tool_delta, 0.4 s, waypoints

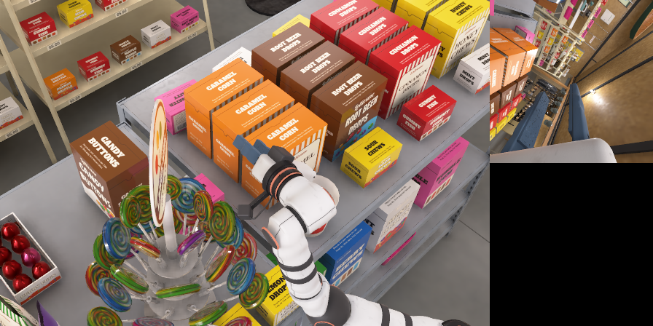R 14 825 715, -56 16 81, -70 -62 -35, 43. Camera 1282, 2 78 63, 100 -2 0

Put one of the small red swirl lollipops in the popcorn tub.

R572569408488534458500
